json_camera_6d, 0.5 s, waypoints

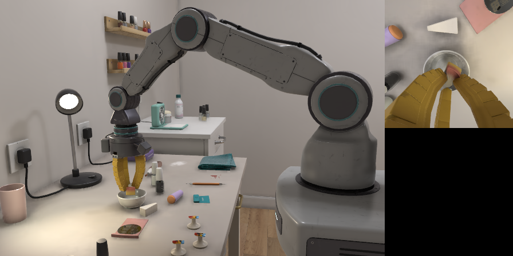R -174 162 928, 2 98 17, -53 16 -83, 12. Camera 370, -2 -98 -17
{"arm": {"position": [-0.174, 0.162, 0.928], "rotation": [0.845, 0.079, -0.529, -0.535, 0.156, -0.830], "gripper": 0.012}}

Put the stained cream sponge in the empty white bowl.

{"arm": {"position": [-0.172, 0.174, 0.932], "rotation": [0.840, 0.081, -0.536, -0.542, 0.154, -0.826], "gripper": 0.030}}
